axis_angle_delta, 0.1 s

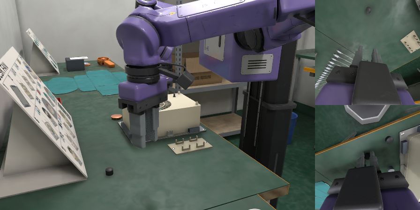R 306 -51 823, 0 0 -100, -3 100 0, 17. L 446 456 918, 0 0 -100, -73 -68 0, 29. Base. Camera 508 963 1163, -16 -93 -32, -98 17 -1

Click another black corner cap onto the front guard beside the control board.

right position: -0.7 2.5 4.0; rotation: 0.00 0.01 1.00 3.3; gripper: 0.0
left position: 0.0 0.0 0.0
base: 0.0 0.0 0.0
